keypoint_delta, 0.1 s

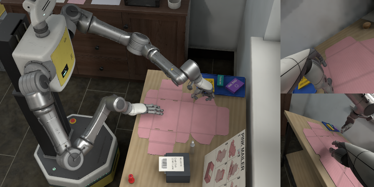R -88 1513 1126, 9 100 3, 95 -9 29, 40, tips 30 104 101, 29 155 104, 5 166 110, -19 157 105. L 236 1456 1191, -18 98 1, -98 -18 4, 25, tips 15 -22 122, 17 -80 123, 6 -47 80, -11 -44 72. Base. Camera 2259, -5 76 65, 100 6 0

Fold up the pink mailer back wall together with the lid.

R500500500504500501496500499t500500500i499500501r500499500 L500509500497499499505501499t500500500i500500500m500500499r500501500 B500500500
